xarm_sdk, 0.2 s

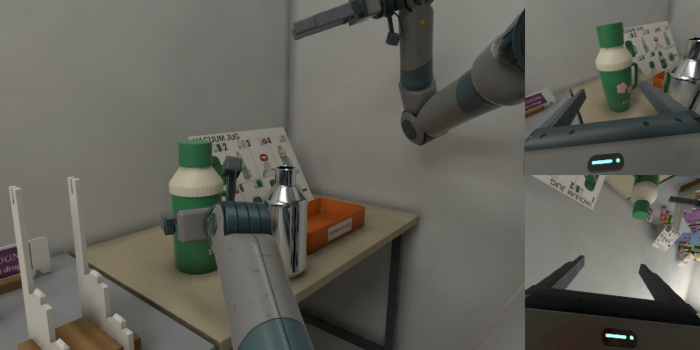R 505 -391 519, 92 23 -31, -26 96 -5, 128. L 624 -135 157, 60 -77 -22, -79 -62 1, 128. Camera 295 502 387, 31 -93 -21, -95 -31 0
right.set_servo_cartesian([505.4, -391.1, 519.5, -171.7, 71.6, -156.9])
right.set_gripper_position(850)
left.set_servo_cartesian([624.0, -135.2, 157.1, 178.6, -77.1, -50.3])
left.set_gripper_position(850)

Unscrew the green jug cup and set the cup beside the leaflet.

right.set_servo_cartesian([505.3, -390.8, 519.7, -171.3, 71.7, -156.6])
left.set_servo_cartesian([625.1, -151.9, 119.2, 180.0, -76.1, -52.8])
